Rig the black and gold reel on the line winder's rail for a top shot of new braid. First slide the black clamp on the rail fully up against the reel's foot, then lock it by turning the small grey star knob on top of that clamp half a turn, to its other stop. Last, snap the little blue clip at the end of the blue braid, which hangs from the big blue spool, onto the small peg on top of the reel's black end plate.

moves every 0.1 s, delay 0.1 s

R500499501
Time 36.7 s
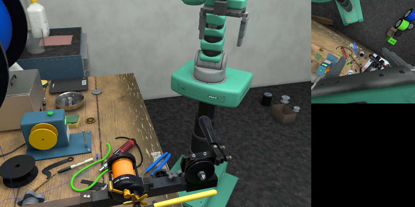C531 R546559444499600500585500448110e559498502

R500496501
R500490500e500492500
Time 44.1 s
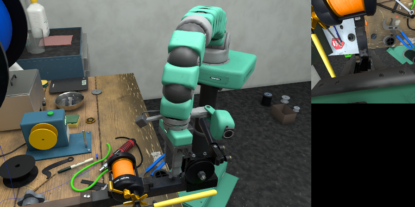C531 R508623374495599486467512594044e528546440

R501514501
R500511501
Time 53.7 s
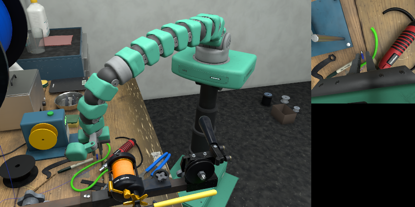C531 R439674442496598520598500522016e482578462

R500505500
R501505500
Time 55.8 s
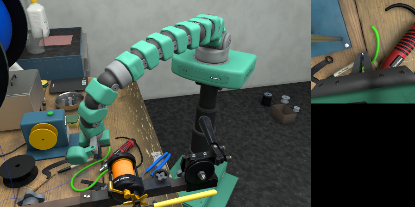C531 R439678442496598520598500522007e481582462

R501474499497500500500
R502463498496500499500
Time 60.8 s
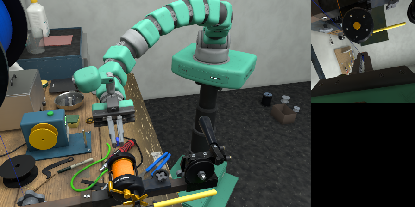C531 R474600371522524406597500523007e494557475

hold
hold
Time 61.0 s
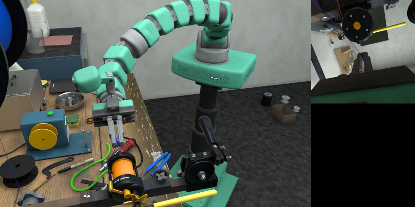C531 R474600371522524406597500523007e494557475

R500503501
R499508501
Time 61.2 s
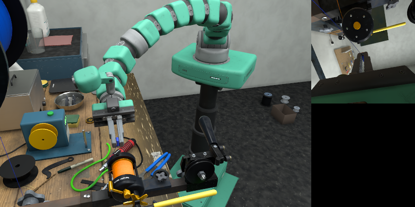C531 R474600371522524406597500523007e494557475

R499509501
R499508501
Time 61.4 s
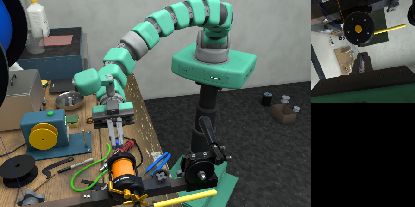C531 R474603371523524406597499523007e494558475

R500506501
R500505500
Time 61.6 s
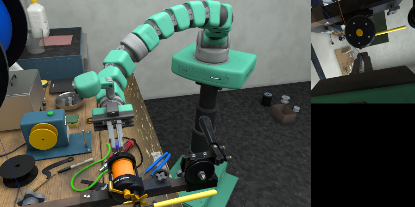C531 R474605371523524406597499523007e494560474

R500503500
R500502501
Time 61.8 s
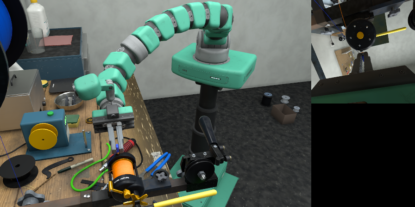C531 R474606371523524406597499523007e494561474

R500500501
hold
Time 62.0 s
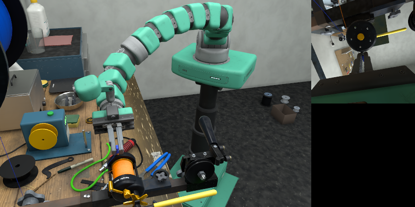C531 R474607371523524406597499523007e494562474

hold
hold
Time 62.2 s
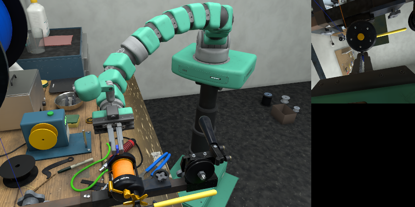C531 R474606371523524406597500523007e494562474

hold
hold
R501499500500500500519
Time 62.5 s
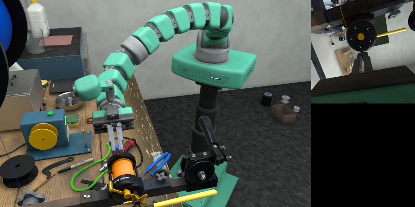C531 R474606371522524406597500523007e494562474

hold
hold
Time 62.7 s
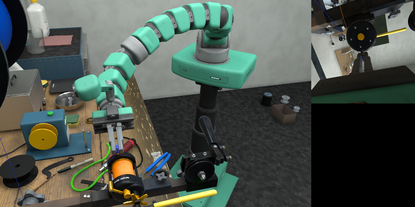C531 R474606371522524406597500523007e494562474

hold
hold
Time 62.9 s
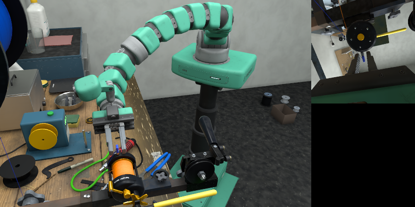C531 R474607371523524406597500523026e494562474

hold
R499497505e495496504
R498495513e488489512
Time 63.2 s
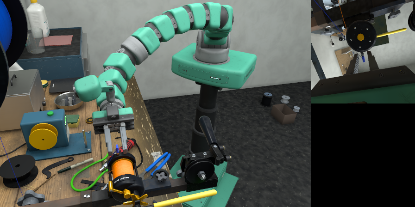C531 R474607371523524406597499523026e494562474

R496491521500500500506e485483521
R496488528
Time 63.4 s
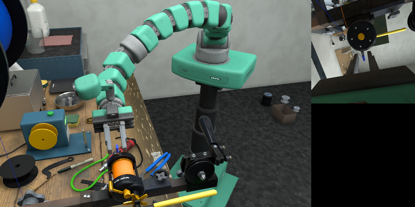C531 R473606372522524406597500523026e492560476

R494483532500499500515
R494481534e480476534
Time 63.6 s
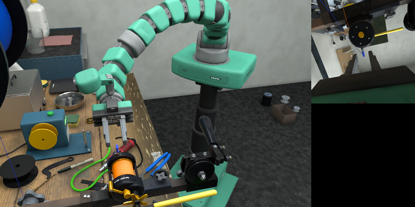C531 R472604378521524405598500522032e489556482

R494480530500499500505e481476531
R496486524
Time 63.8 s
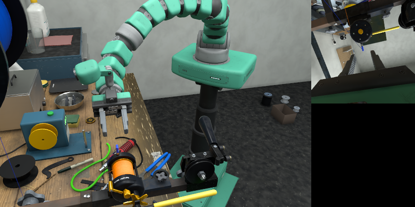C531 R471601384522524405598500522045e485551489

R498490514
hold
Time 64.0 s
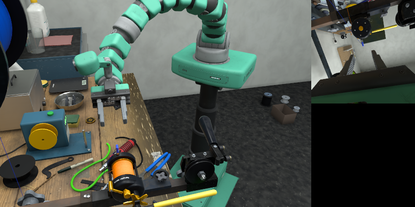C531 R469597391521524405598500522050e482547495

R501499502
hold
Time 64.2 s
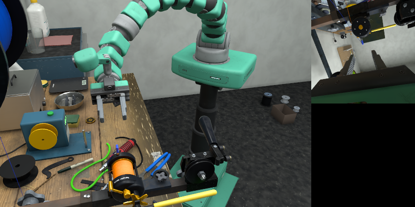C531 R469596392522524405597500522050e482546496

hold
hold
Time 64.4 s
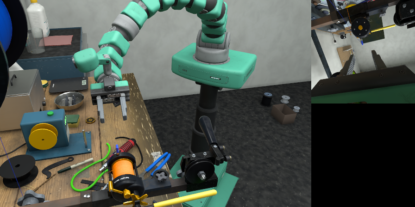C531 R469596392522524405597500523050e482546496

hold
hold
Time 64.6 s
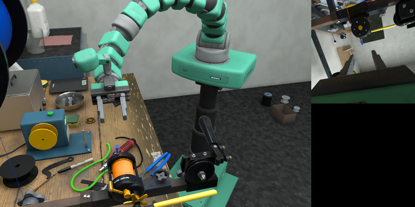C531 R469596392522524406597500523050e482546496

hold
hold
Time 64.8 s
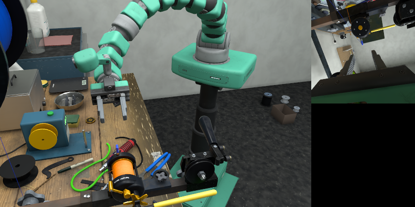C531 R469596392522524406597500523050e482546496

hold
hold
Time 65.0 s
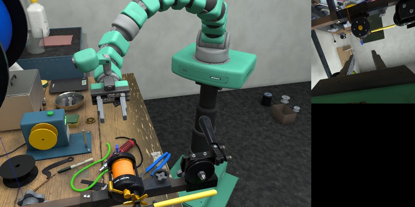C531 R469596392522524406597500523050e482546496

done
